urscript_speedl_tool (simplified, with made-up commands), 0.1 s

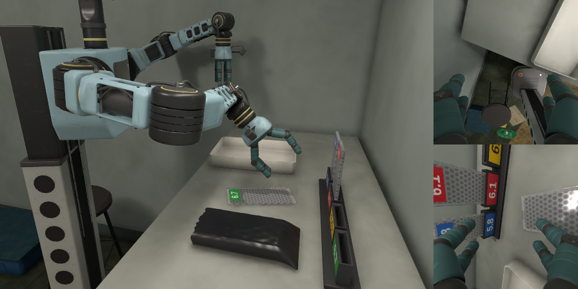R 173 310 742, 67 72 -21, -72 69 7, 84, tips 19 -50 131, 19 50 131, -19 50 131, -19 -50 131. L 24 167 1215, 0 100 0, 9 0 -100, 112, tips 19 66 131, 19 -66 131, -19 -66 131, -19 66 131. Base. Camera 412, 0 34 94, 100 0 0

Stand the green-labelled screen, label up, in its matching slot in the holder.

right: speedl(in_tool([0.027, 0.044, -0.030, -0.46, 0.06, 0.79]), a=5)
right: rq_move(63)
right: set_thumb([0.000, 0.000, 0.000])
right: set_index([0.000, 0.000, 0.000])
right: set_middle([0.000, 0.000, 0.000])
right: set_ring([0.000, 0.000, 0.000])
left: speedl(in_tool([0.000, 0.000, 0.000, 0.00, 0.00, 0.00]), a=5)
left: rq_move(0)
left: set_thumb([0.000, 0.000, 0.000])
left: set_index([0.000, 0.000, 0.000])
left: set_middle([0.000, 0.000, 0.000])
left: set_ring([0.000, 0.000, 0.000])
set_base([0.000, 0.000, 0.00])
